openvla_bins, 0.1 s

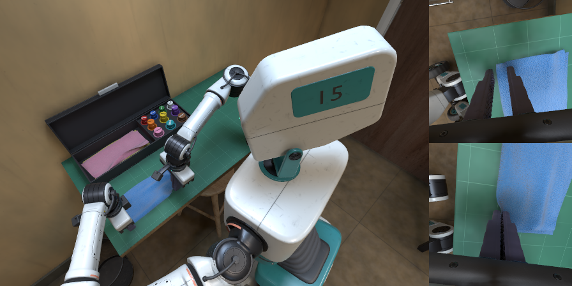R -143 161 957, -14 57 81, -66 -66 36, 2. L -291 274 872, 2 55 84, -67 -61 42, 22. Base. Camera 1646, -2 -61 -79

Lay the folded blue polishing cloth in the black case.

128 128 128 128 128 128 5 128 128 128 129 128 128 40 128 128 128
